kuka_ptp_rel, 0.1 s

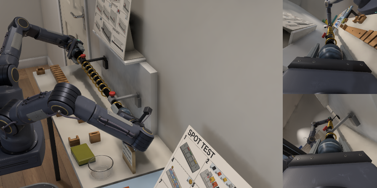R joints 47 45 16 73 45 107 92, 465 -309 148, -1 100 1, 78 1 -62, 59. L joints 60 48 37 73 34 100 -1, 460 319 149, 1 -100 0, -46 0 -89, 70. Torso joints 407. Base. Camera 32 -1609 954, 33 82 -47, 92 -38 -2

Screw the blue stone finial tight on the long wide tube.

R: PTP_REL {A1 -1.18, A2 -0.18, A3 -2.17, A4 0.11, A5 1.32, A6 0.81, A7 10.79}
R: GRIP(74.3)
L: PTP_REL {A1 -1.56, A2 -0.78, A3 -2.78, A4 0.01, A5 1.52, A6 0.77, A7 11.02}
